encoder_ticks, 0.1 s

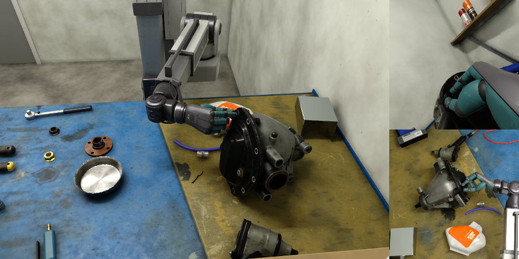R joints 108 92 162 93 -84 -21, 72 -671 1133, 97 18 -18, 23 -91 34, 0, tips 16 35 123, 16 59 122, 6 35 85, -8 31 77, -17 31 67. Torso joints 598. Camera -97 -1334 1703, 6 73 -69, 100 -8 0
3275,3093,162,3108,1094,1812,0,16,35,123,16,59,122,6,35,85,-8,31,77,-17,31,67,598

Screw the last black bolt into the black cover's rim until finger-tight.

3275,3093,161,3108,1095,1812,2,15,31,122,15,64,123,6,35,85,-8,31,78,-17,31,67,598
